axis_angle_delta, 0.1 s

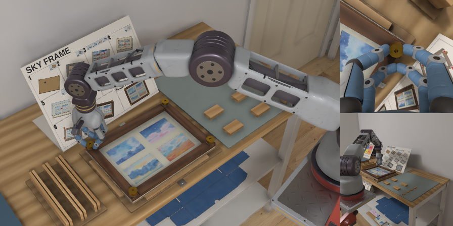R 935 377 858, 0 0 -100, 91 42 0, 17, tips 19 -16 146, 18 17 146, -18 5 142, -18 -4 142. Base. Camera 155 914 1919, 45 -53 -72, -76 -65 0

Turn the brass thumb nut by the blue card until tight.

position: -0.7 -0.2 0.1; rotation: 0.00 0.00 -1.00 25.3; gripper: 0.2; thumb: -0.1 3.2 -1.8; index: 0.0 -4.5 -3.0; middle: 0.0 -3.3 -2.3; ring: 0.0 3.2 -2.3
base: 0.0 0.0 0.0
